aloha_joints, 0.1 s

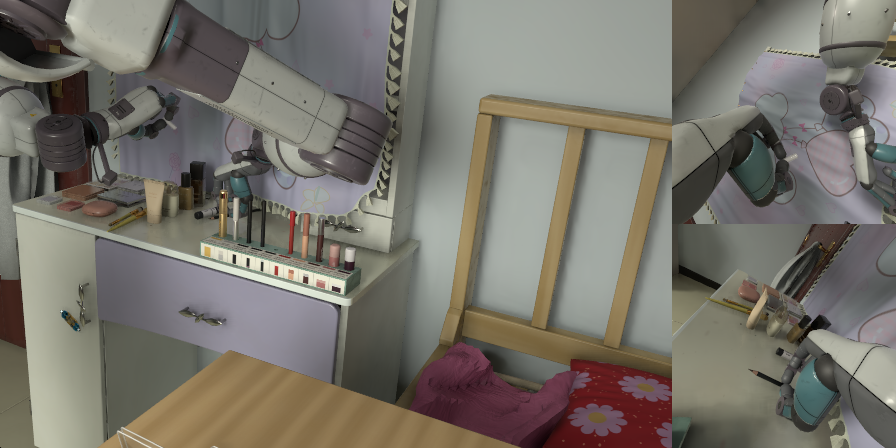R joints 83 25 -82 78 85 -44 -31, 749 73 28, 2 4 -100, 26 97 5, 0, tips 23 46 133, 27 68 136, 9 55 80. L joints 72 55 -94 133 -59 -82 71, 614 142 261, 92 24 -30, -38 44 -81, 0, tips 25 -46 134, 27 -69 135, 9 -56 78. Torso joints 488. Base. Camera -440 -879 551, 82 46 -33, 51 -86 8
[1.248, 0.958, -1.646, 2.325, -1.035, -1.427, 1.245, 0.00, 0.025, -0.046, 0.134, 0.027, -0.069, 0.135, 0.009, -0.056, 0.078, 1.453, 0.440, -1.435, 1.369, 1.477, -0.768, -0.544, 0.00, 0.023, 0.046, 0.133, 0.027, 0.068, 0.136, 0.009, 0.055, 0.080, 0.488, 0.000, 0.000, 0.000]

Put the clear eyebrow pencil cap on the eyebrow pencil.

[1.250, 0.920, -1.635, 2.321, -0.996, -1.457, 1.189, 0.00, 0.025, -0.052, 0.132, 0.029, -0.059, 0.130, 0.009, -0.056, 0.078, 1.445, 0.504, -1.399, 1.404, 1.560, -0.792, -0.442, 0.00, 0.026, 0.054, 0.129, 0.029, 0.060, 0.131, 0.009, 0.055, 0.080, 0.487, 0.000, 0.000, 0.000]
